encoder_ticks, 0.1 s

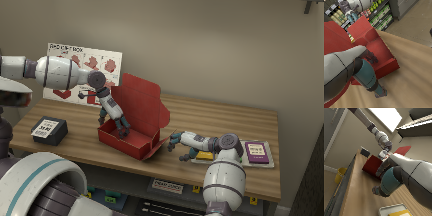R joints 60 44 -23 84 117 -80 -73, 709 -250 61, 2 54 -84, 4 84 54, 40, tips 21 28 153, 30 88 154, 5 88 155. L joints 117 40 -107 89 117 -54 -57, 735 108 29, 1 11 -99, 6 99 11, 107, tips 21 4 153, 29 -120 155, 6 -127 153. Torso joints 442. Base. Camera -255 -677 1057, 72 38 -59, 48 -88 2
2727,2552,1783,3009,3380,1135,1216,40,21,28,153,30,88,154,5,88,155,3383,2506,833,3065,3380,1438,1400,107,21,4,153,29,-120,155,6,-127,153,442,0,0,2048

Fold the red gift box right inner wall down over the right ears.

2731,2556,1794,3040,3384,1150,1255,41,21,28,154,30,88,155,6,89,154,3379,2496,823,3056,3368,1436,1408,119,21,17,151,30,-136,150,5,-137,153,441,0,0,2048
